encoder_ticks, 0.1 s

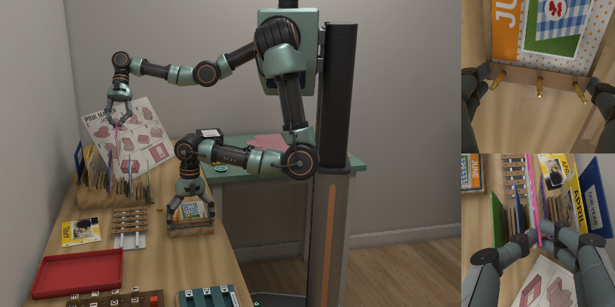R joints 56 -11 46 30 -100 -3, 641 9 268, -9 57 -81, 96 28 9, 0, tips 0 -7 145, 12 7 146, -12 7 146. L joints -20 12 118 12 -97 33, 313 276 47, 2 -1 -100, -89 -45 -1, 109, tips 0 64 145, 12 -59 147, -12 -67 147. Torso joints 824. Base. Camera 5 1406 668, 15 -93 -33, -99 -16 -1
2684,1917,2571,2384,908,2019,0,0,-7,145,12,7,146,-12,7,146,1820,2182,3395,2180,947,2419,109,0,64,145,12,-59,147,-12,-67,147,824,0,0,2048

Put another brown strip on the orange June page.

2684,1918,2572,2385,908,2019,0,0,7,138,12,-4,141,-12,-5,141,1818,2184,3391,2181,957,2419,95,0,58,146,12,-50,148,-12,-67,147,824,0,0,2048
